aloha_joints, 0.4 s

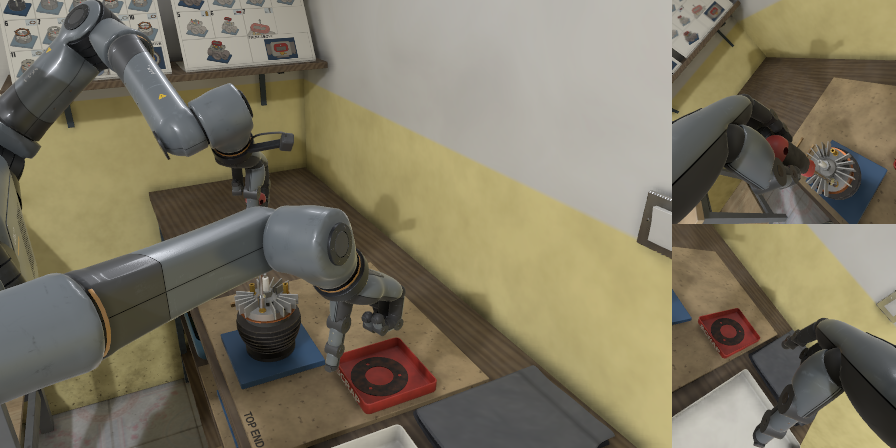R joints 108 114 -107 129 94 -46 16, 517 -341 283, 0 1 -100, 94 35 0, 71, tips 17 -13 122, 29 105 124, 6 43 74, -13 40 66. L joints 130 36 -97 106 110 -101 147, 489 -15 350, 0 1 -100, -47 -88 -1, 28, tips 16 -24 124, 26 -70 125, 6 -67 125, -13 -40 67. Torso joints 720. Base. Camera 223 -862 738, 40 81 -43, 89 -45 -2
[2.274, 0.632, -1.700, 1.854, 1.916, -1.754, 2.562, 0.29, 0.016, -0.024, 0.124, 0.026, -0.070, 0.125, 0.006, -0.067, 0.125, -0.013, -0.040, 0.067, 1.887, 1.982, -1.874, 2.245, 1.644, -0.809, 0.277, 0.74, 0.017, -0.013, 0.122, 0.029, 0.105, 0.124, 0.006, 0.043, 0.074, -0.013, 0.040, 0.066, 0.720, 0.000, 0.000, 0.000]

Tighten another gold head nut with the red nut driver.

[2.184, 0.952, -1.665, 2.209, 1.502, -1.367, 1.895, 0.11, 0.018, -0.039, 0.120, 0.025, -0.061, 0.123, 0.006, -0.061, 0.122, -0.013, -0.040, 0.062, 1.886, 1.981, -1.875, 2.243, 1.645, -0.807, 0.276, 0.74, 0.017, -0.013, 0.122, 0.029, 0.105, 0.124, 0.006, 0.043, 0.075, -0.013, 0.040, 0.066, 0.720, 0.000, 0.000, 0.001]
